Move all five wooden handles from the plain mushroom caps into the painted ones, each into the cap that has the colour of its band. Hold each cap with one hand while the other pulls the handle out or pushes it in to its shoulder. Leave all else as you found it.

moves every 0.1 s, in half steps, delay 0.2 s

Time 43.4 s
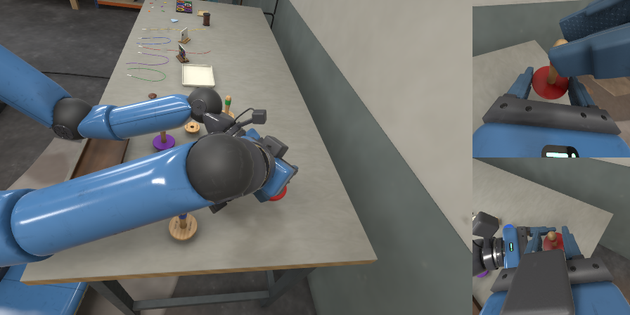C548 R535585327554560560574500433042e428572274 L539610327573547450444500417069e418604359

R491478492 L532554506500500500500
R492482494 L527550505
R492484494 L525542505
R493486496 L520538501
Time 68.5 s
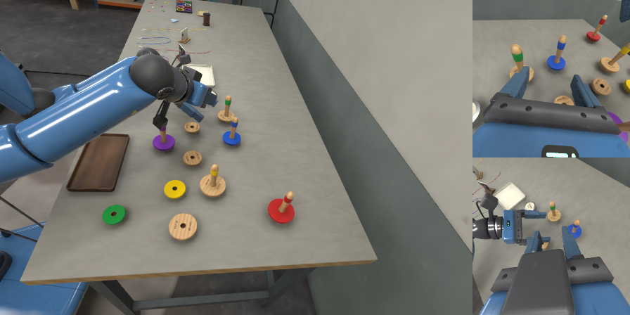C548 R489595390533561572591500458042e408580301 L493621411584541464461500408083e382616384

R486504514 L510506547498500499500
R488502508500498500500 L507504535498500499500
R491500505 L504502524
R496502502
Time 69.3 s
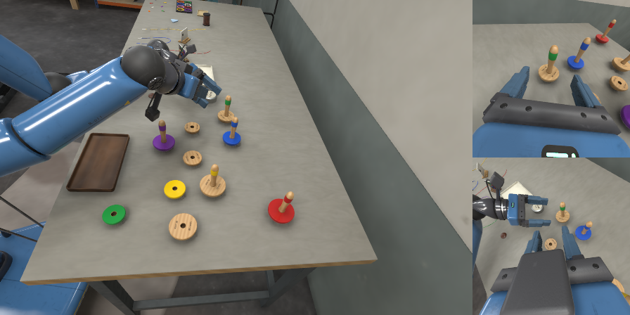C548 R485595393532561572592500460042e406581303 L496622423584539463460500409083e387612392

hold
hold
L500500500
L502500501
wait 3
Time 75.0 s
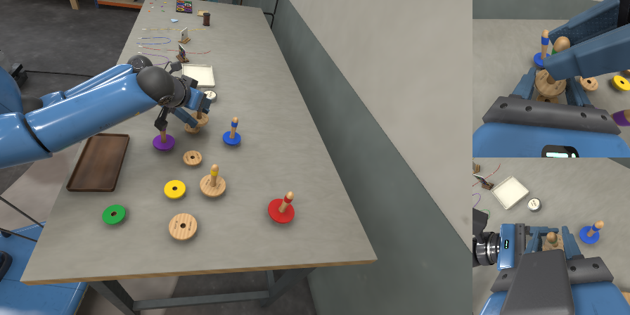C548 R488608399532561572591500459042e407576306 L489623396584539462459500409059e375620376

R500502497500500500460
R500502500500500500460
hold
R500502500500500500469
hold
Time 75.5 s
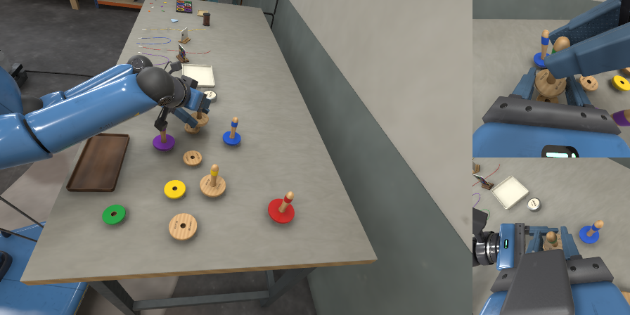C548 R488608399532561572591500459023e407576306 L489623396584539462459500409059e375620376

hold
hold
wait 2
R502496501500508500500 L500504500
R502490501500516500500 L498506499
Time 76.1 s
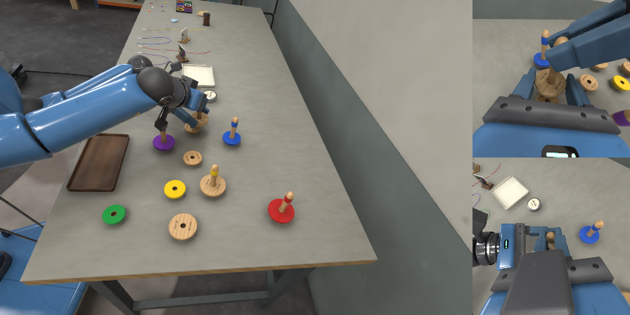C548 R488608399532561572591500459017e407576306 L489623396584539462459500409059e375620376

R502484501500518500500
R502476501501516498500
R500470500501510498500 L499508502
R500472497 L500504500
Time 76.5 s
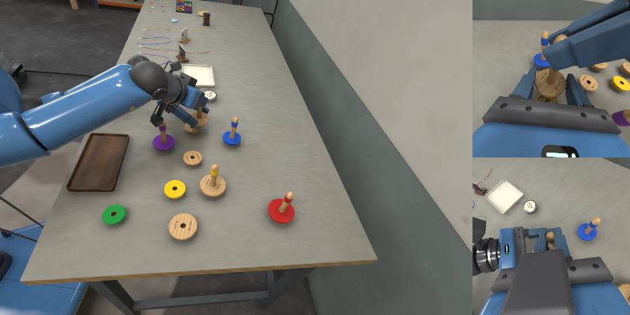C548 R488605399541562567585500447017e405578307 L489623396584539462459500409059e375620376

R498492496
hold
R500504500
hold
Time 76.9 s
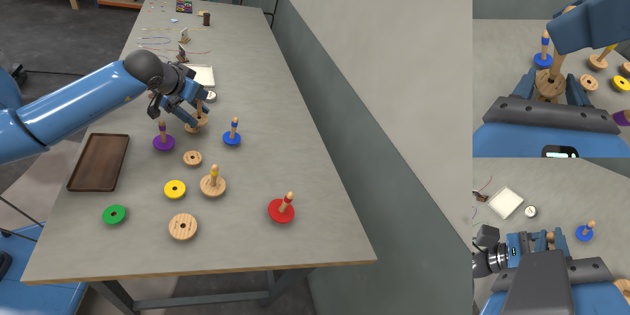C548 R488602399542561567585500447017e404579307 L489623396584539462459500409059e375620376

L497504503
L490510512503502500500
L483516527
L489518545503502500500
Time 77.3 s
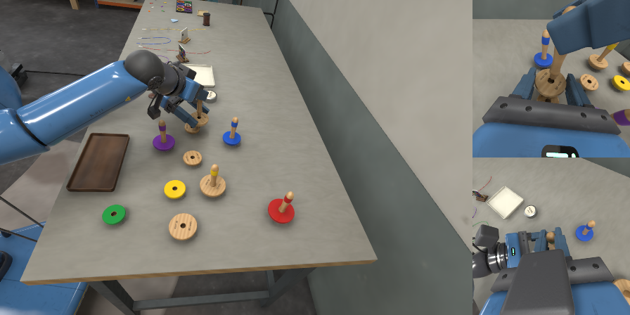C548 R488602399542562567585500447017e404578307 L488624398584539462458501409059e375620376

L504516555503502500500
L529516550
L551514539
L558516530500498500500
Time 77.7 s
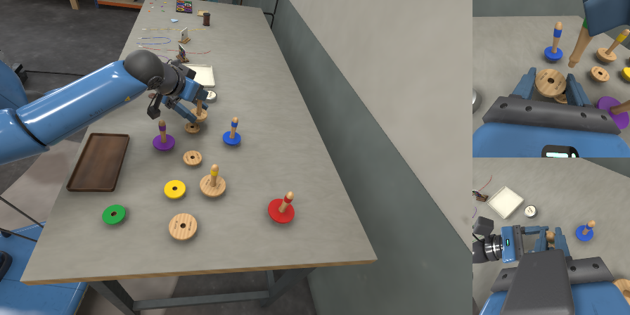C548 R488602399542562567585500447017e404578307 L491627409583539461457502410059e379618382

L553518523
L546516520500498500500
L539514519
L533514514499498502500
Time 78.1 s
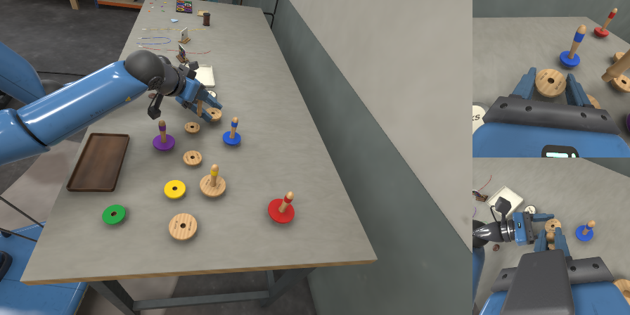C548 R488602399542562567585500447017e404578307 L501630413584539462458501409059e388613388

L528514510
L524512509500498500500
L519508508
L513506506
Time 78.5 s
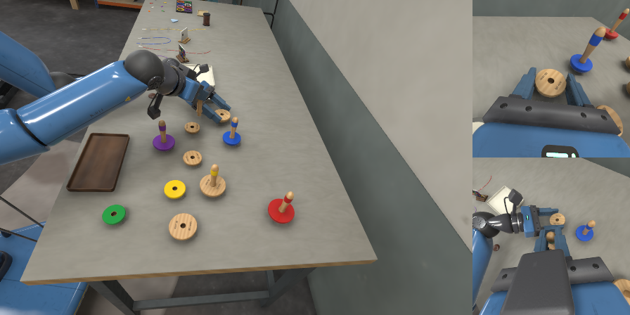C548 R488602399542562567585500447017e404578307 L508633416584539462459501409059e394609391

L511504506
hold
hold
hold
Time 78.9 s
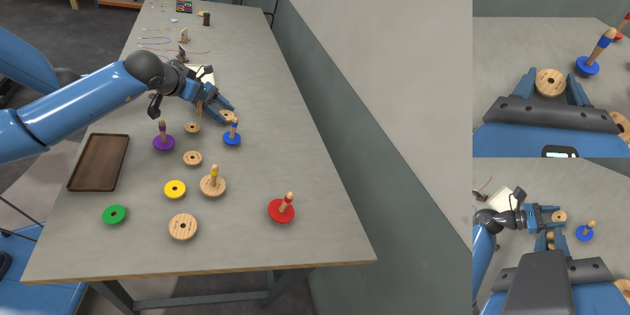C548 R488602399542562567585500447017e404578307 L510634417584539463459501409059e396607393

L500502500498500499525
hold
L500502500500500500500
hold
hold
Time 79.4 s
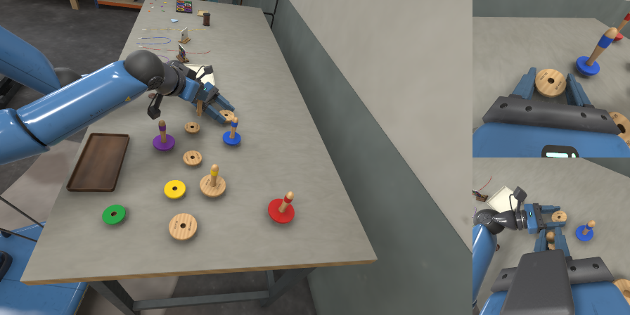C548 R488602399542562567585500447017e404578307 L510634417584539463459500409059e396607393

hold
hold
hold
R497498495 L501492498
R491494482 L504476495503502500500
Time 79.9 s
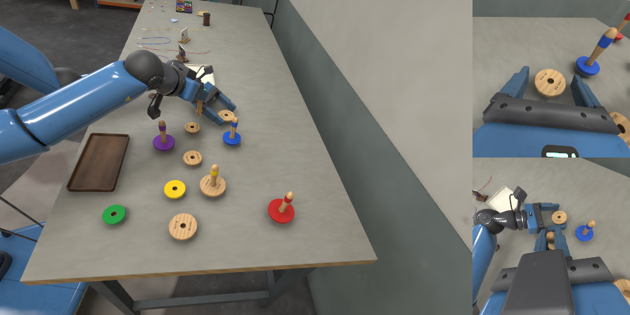C548 R488602399542562567585500447017e404578307 L510634417584539463459500409084e396607393

R483488468 L502460486504502501500
R479480454 L493448474504504501500
R474472444 L479442457503506503500
R470462439 L465438439505506504500
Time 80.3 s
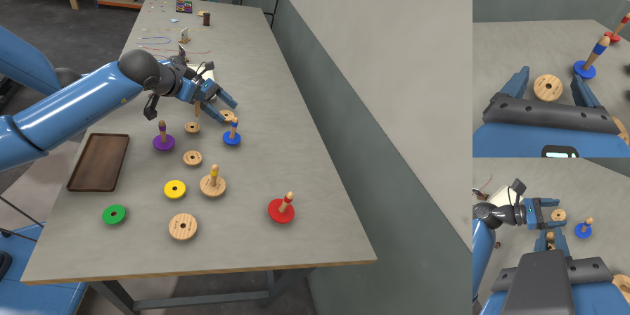C548 R485600394542562567585500447017e402586303 L511627415584540462458502409084e396608391

R470462436500502500500 L452450426503508505500
R468476435 L444472417502508504500
R468488435 L442486410502508504490
R470488436 L440488409502510504500
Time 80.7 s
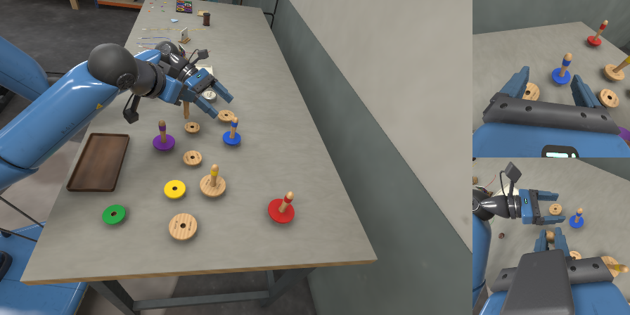C548 R478592378543561566584500446017e398595296 L500615399580544459453503412084e389614383

R470484436 L438488409503510505500
R470482436499500502500 L436490411503510505500
R471484434 L438496409502510504500
R471488434 L438502409502510504500
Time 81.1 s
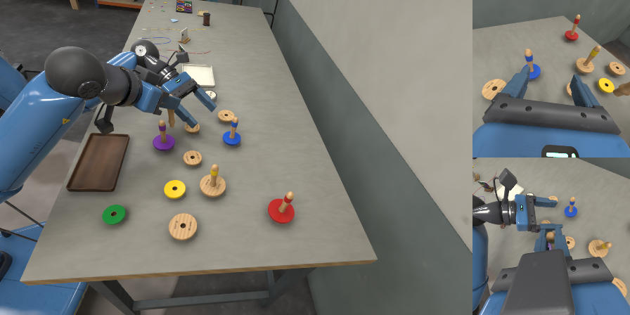C548 R472589366543561566584500446017e395601289 L489612382576548456448504414074e378620374

R472498433500502500500 L438508409505510504500
R471510429 L440514409505512504500
R468516426 L440518409502512504500
R466516425 L439518408502512504500
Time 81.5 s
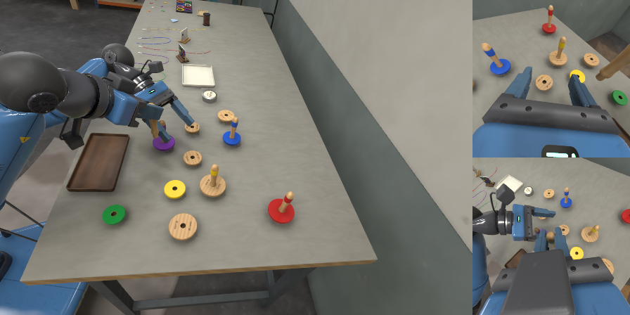C548 R466587351544562566583500445017e390608281 L475612362572551453443505418074e366623366

R468526429 L438522412502510504500
R467542436500500500500 L437530416499510504500
R468552442 L437536422499510504500
R469556446 L442538429497508503500
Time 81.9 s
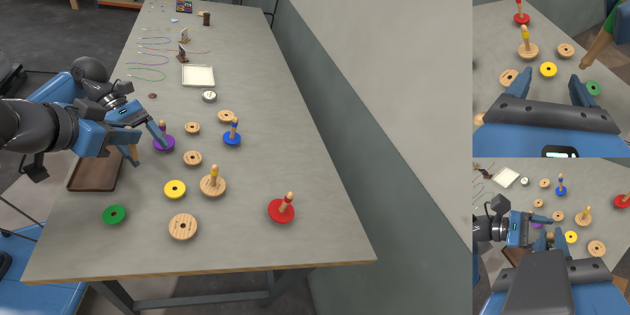C548 R459591335544562566583500445017e382615271 L461617342566554448436504423074e351624362

R473552451 L447534438497506503500
R476546460500502500500 L454526446497506503500
R481536466 L465520455
R485528474 L473518467500504503500
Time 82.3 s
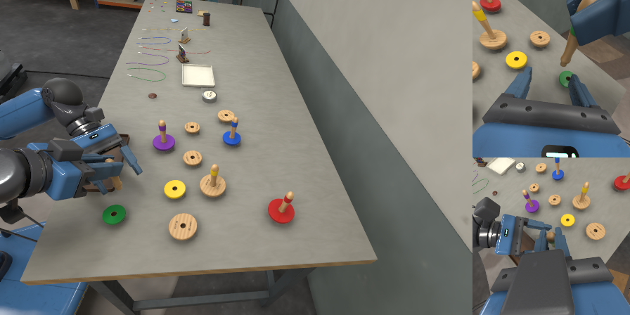C548 R452602324544561565583500444017e369620263 L449624327562555444432502427074e338623363

R490518484 L481512479
R495510493499500502500 L492506491
hold
hold
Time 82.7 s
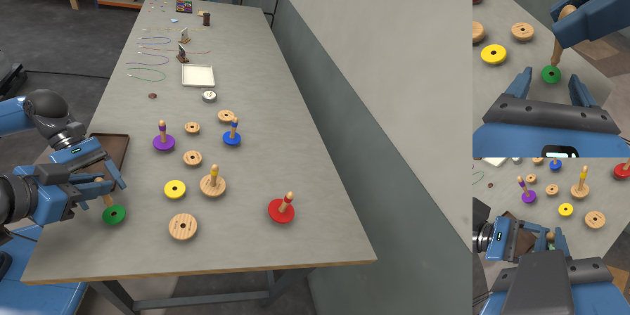C548 R449607319544562565583500444017e364622261 L444626321560556443431501428074e334622364

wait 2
R500502500
hold
R500504500
hold
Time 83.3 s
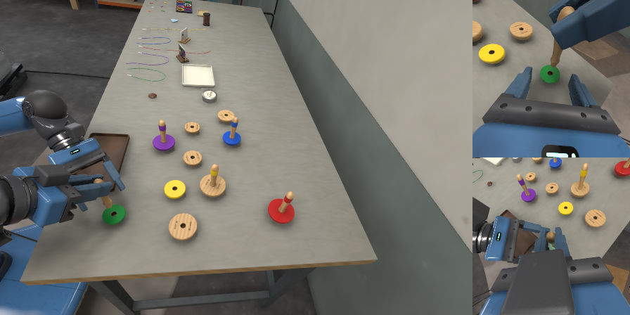C548 R449607319544562565583500444017e364622261 L444627321560556443430500428074e334622364

hold
R500502500
hold
L501504498
R500510500501500498500 L512512489
R500518500 L522524479
R500524500503500500500 L525530476498500499500
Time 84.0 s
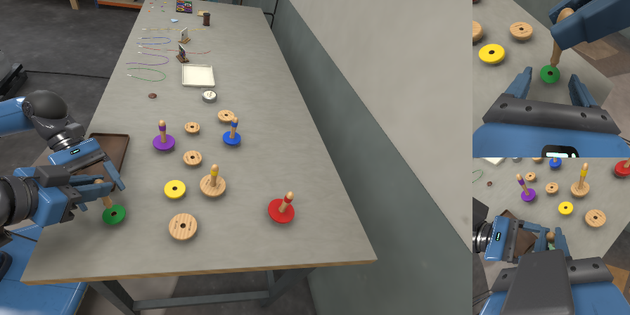C548 R449608319544562565583500444017e364622260 L444627321560556443430500428074e335622364

R500526500 L521532478
R500526500 L514528486
R500522500 L509522492
R498514499 L503514497
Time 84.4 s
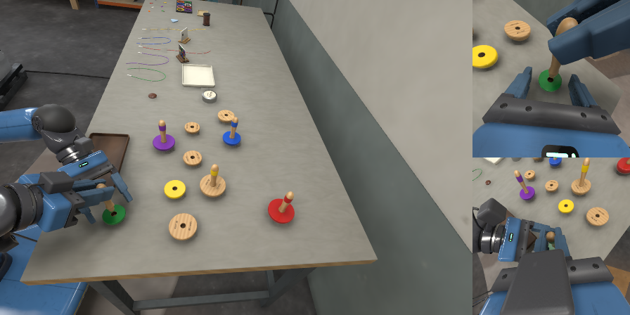C548 R449613319544561566583500444017e360623259 L449633316560556442430500428074e339623365

hold
R500502500
L500502500500500500460
L500502500500500500460
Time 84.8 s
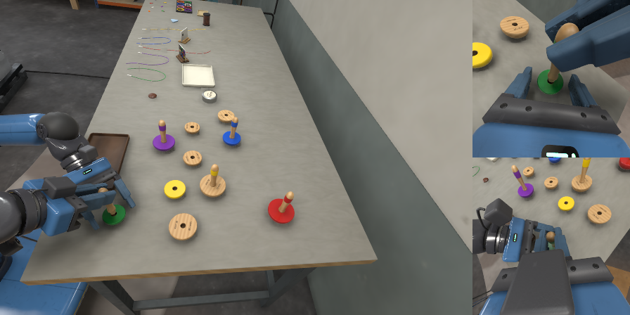C548 R449615319544561566583500444017e359623259 L450635315560556442431500428074e339623365

L500502500500500500460
L500502500500500500460
L500502500500500500460
L500502500500500500490
L500502500500500500490
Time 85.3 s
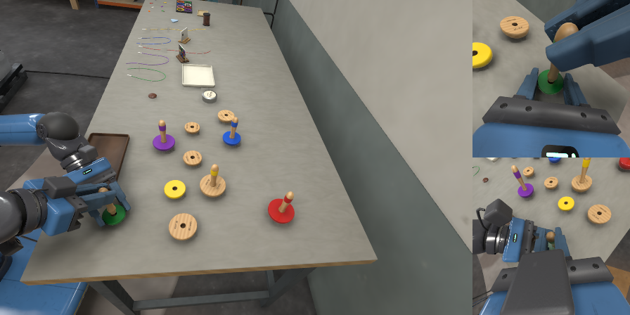C548 R449615319544561566583500444017e359623259 L450635315560556442431500428049e339623365

L500502500500500500490
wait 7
R500506500
R498510499
R498512499500498500500
R500512500500496500500
R500512500500494500500
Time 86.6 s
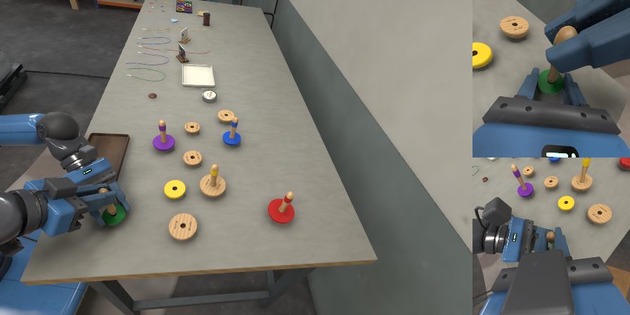C548 R449616319544561566583500444017e359623258 L450635315560556442431500428049e339623365

R500510500500492500500
R500508500500494500500
hold
hold
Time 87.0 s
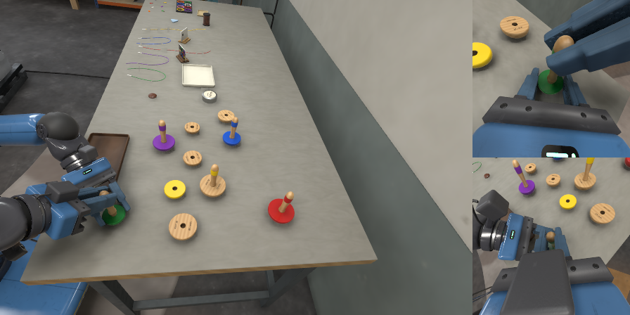C548 R449618319541560568586500449017e359623258 L450635315560556442431500428049e339623365

R499516502499490502500
R497524500499484502500
R498524499499496502500
R500524500497510503500
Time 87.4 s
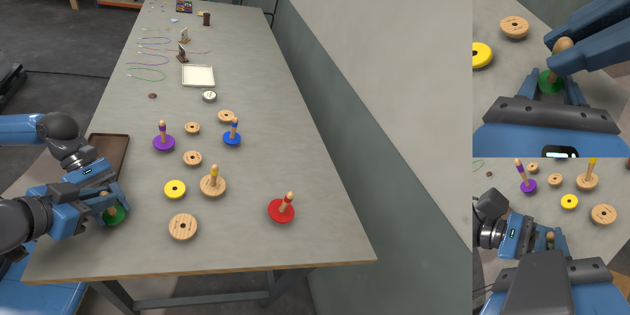C548 R449619319537561570588500453017e360623258 L450635315560556442431500428049e339623365

R500524500497516503500
R498518499497516503500
R498518499497504503500
R497518500496490505500
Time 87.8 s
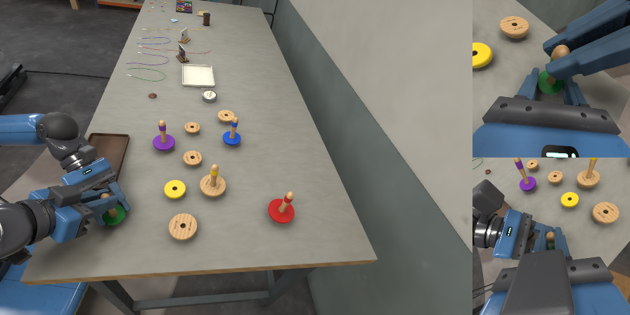C548 R449620319543560567584500446017e357623258 L450635315560556442430501428049e339623365

R497518500496482505500
R497518500497482503500
R498518499497488503500
hold
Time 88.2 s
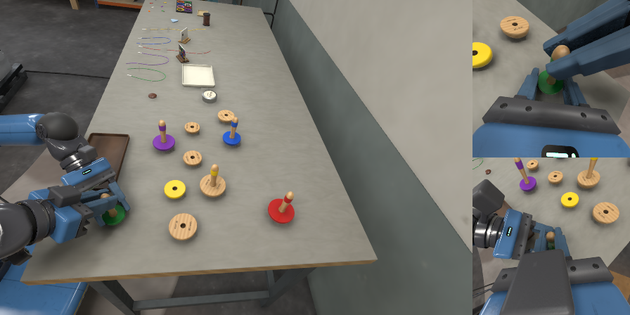C548 R449620319537560571588500453017e359623258 L450635315560556443431501428049e339623365

hold
R500512500
R502506501499500502500
R502502501
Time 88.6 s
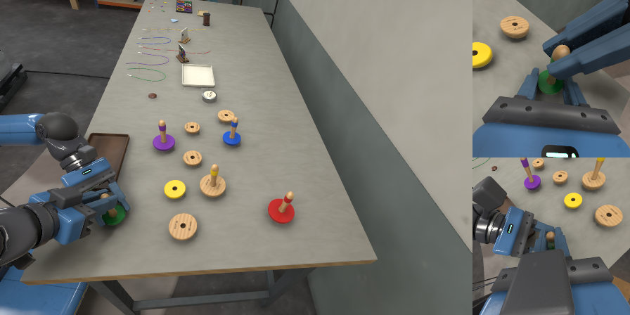C548 R449620319535560572590500456017e360623258 L450635315560556443431501428049e339623365

R502500501
hold
hold
hold
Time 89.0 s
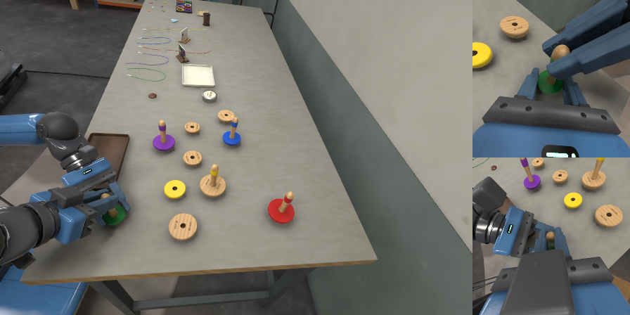C548 R449620319534561572590501456017e361623258 L450635315560556442431500428049e339623365

hold
R500500500501500498525 L500504500500500500525
hold
R500500500500500500500
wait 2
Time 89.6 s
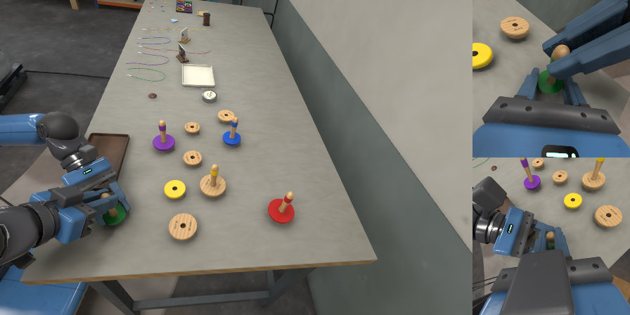C548 R449619319535560572590500456036e361623258 L450635315560556442431500428064e339623365

hold
R499500502 L499498502
R499484502 L492482506
R500464500 L486464514
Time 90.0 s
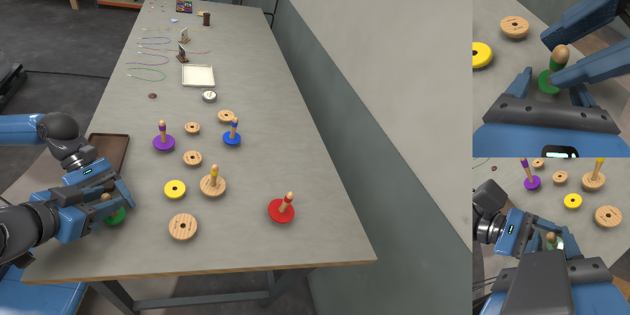C548 R449619319535560572590500456042e361623258 L450635315560556442431500428074e339623365

R504444498 L483444527
R511432496500498500500 L482432540500498500500
R529434493500496500500 L494434557498492499500
R549446491500492500500 L512446573497488497520
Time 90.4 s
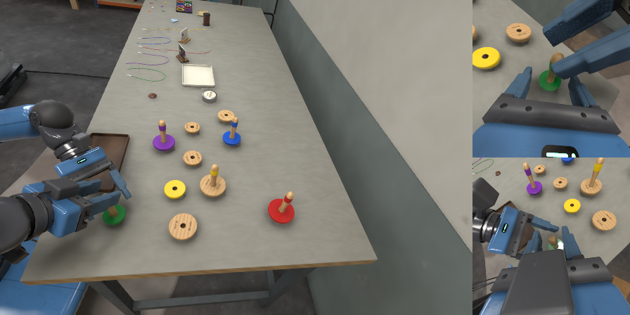C548 R450610319535560572590500456042e368621260 L447625320560555443431500428074e338623364

R573470496499490502500 L540468580498484496500
R594492503499488502500 L564490576497480495500
R601502519498488499500 L581502562497478495500
R600502533498490499500 L589502546498480496500
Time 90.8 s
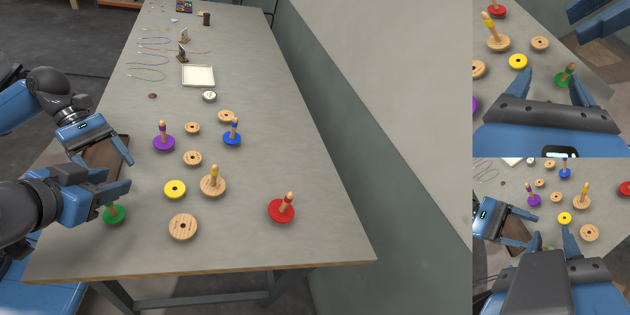C548 R462600318530561574593501462042e387614262 L452615335567553448438501421086e344623361

R594502547500490500500 L594500531498482496500
R587502554500492500500 L597500524497484495500
R578502557498494499500 L592502517498486496500
R569502555500494497500 L582502514500488497500
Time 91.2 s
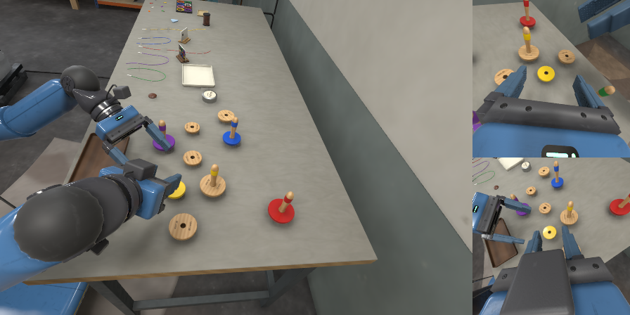C548 R486600327522561576596501471042e404601267 L474615345576549457451500413094e359624362

R555502546 L570500509497490497500
R542502537500498500500 L555500506498492499500
R528504529498498499500 L540500505500494497500
R520502519 L529500503
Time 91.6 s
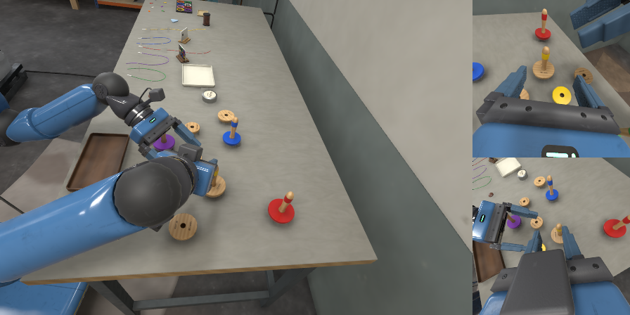C548 R498600336520561577597500475042e414590273 L489615347579547462457500410094e371622363

R509504510500500500500 L514502502
R502502504
hold
hold
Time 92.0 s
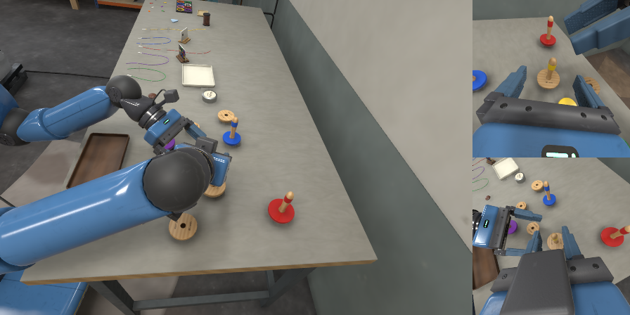C548 R502600340519562577597500476042e417586274 L494615348581547464459500409094e374622363

hold
hold
R502514507 L512512495
R504526511 L525526489
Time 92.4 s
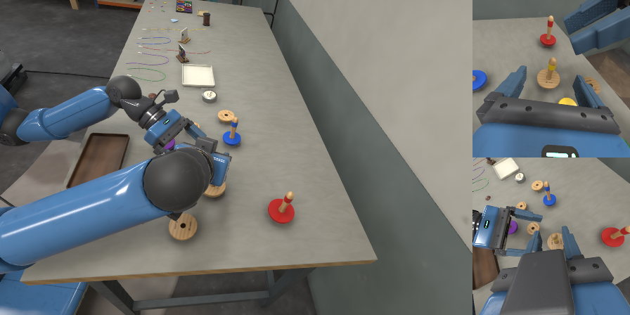C548 R502600340519562576597500476042e417586274 L494615348581547464459500409094e374622363

R504538514 L531538484500498500500
R504546517 L532544483
R503548515 L530546486
R504544511 L523544488
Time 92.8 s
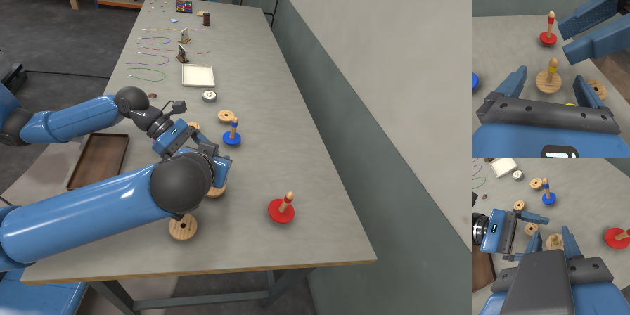C548 R503607343519562577597500476042e416586276 L500622345581547464460500409094e377621363

R504540508 L515540492
R502534507 L512534495
R499528504 L508528496
R500522503 L505522497
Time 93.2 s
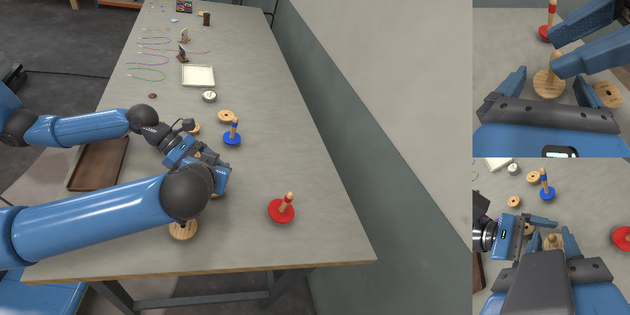C548 R503616345519562577597500476042e416586276 L504631343581547464460500409094e379620362

R499514502 L501514498
hold
hold
R500500500500500500460 L500500500500500500460
